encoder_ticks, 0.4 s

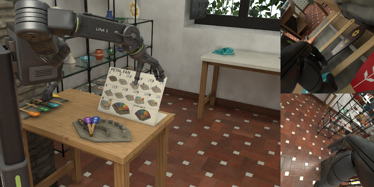R joints 45 131 -49 128 111 -39 5, 336 -450 1300, 0 0 -100, 100 0 0, 81, tips 13 -10 103, 18 89 104, 3 90 105, -11 90 102, -24 88 86. L joints 53 64 -125 49 -49 68 -6, 213 566 869, -1 0 -100, 90 45 -1, 10, tips 14 -23 90, 14 -56 91, 6 -37 62, -8 -34 56, -18 -33 50. Torso joints 928. Base. Camera -235 -1300 1639, 50 79 -36, 85 -53 2
2561,3543,1488,3501,3317,1599,2111,81,13,-10,103,18,89,104,3,90,105,-11,90,102,-24,88,86,2653,2782,624,2608,1494,2826,1975,10,14,-23,90,14,-56,91,6,-37,62,-8,-34,56,-18,-33,50,928,0,0,2048

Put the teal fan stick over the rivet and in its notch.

2562,3544,1488,3501,3317,1599,2110,81,13,-10,103,18,89,104,3,90,105,-11,90,102,-24,88,86,2605,2741,638,2539,1527,2831,1948,11,14,-23,90,14,-56,91,6,-36,61,-8,-34,56,-18,-33,50,928,0,0,2048
